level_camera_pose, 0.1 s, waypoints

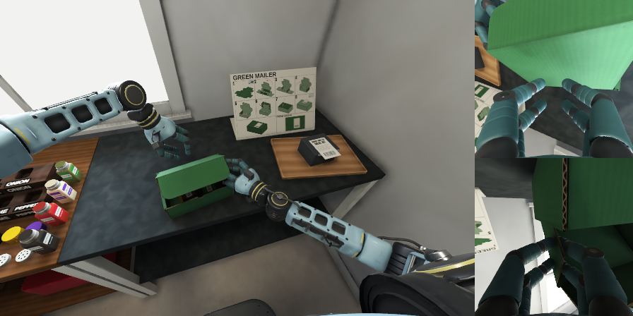R -39 485 411, -70 6 71, -71 -1 -70, 0, tips 18 -5 129, 19 7 131, -19 7 132, -19 -5 130. L -183 422 425, 36 93 11, -89 38 -26, 22, tips 19 19 131, 19 -20 131, -19 -19 131, -19 19 131. Base. Head -15 47. Camera 613, 0 73 68, 100 0 0
R490621353430506571429499430000t500500500i500500500m500500500r500500500 L454606356536593511411538474022t500500500i500500500m500500500r500500500 B500500500 E500500

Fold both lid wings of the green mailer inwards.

Rt501516492i500463469m500459462r500530480 L454606356536593512411538474023 E502500
